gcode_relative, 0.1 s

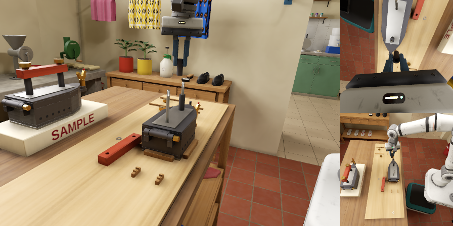R 571 -26 1052, 0 0 -100, 86 51 0, 17. Camera 175 529 1139, 57 -75 -34, -78 -62 5

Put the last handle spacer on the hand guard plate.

G91 G1 X-3.6 Y7.7 Z1.6 A0.0 B0.0 C0.0 S12.8
